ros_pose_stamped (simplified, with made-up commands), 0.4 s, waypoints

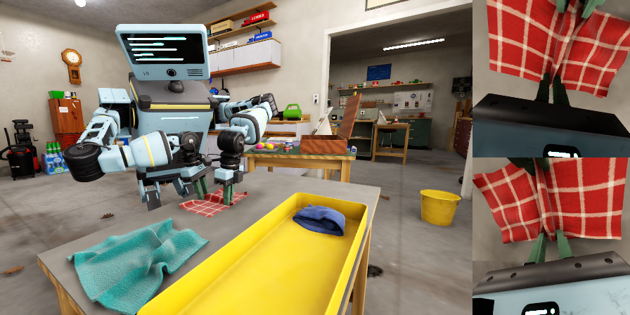R 424 -17 18, 7 22 -97, 43 -89 -17, 22. L 528 29 15, -8 -4 -100, -43 90 0, 9. Base. Camera 1165 -348 302, -83 54 -18, 55 84 -2
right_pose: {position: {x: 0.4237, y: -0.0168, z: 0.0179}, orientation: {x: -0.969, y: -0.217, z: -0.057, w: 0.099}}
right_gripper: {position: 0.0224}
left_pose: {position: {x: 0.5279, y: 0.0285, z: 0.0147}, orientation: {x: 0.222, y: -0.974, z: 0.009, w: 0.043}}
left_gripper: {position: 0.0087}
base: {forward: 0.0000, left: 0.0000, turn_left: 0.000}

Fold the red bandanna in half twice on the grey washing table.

right_pose: {position: {x: 0.4248, y: -0.0152, z: 0.0179}, orientation: {x: -0.965, y: -0.217, z: -0.049, w: 0.138}}
right_gripper: {position: 0.0314}
left_pose: {position: {x: 0.5280, y: 0.0286, z: 0.0134}, orientation: {x: 0.219, y: -0.975, z: 0.010, w: 0.043}}
left_gripper: {position: 0.0000}
base: {forward: 0.0000, left: 0.0001, turn_left: 0.000}
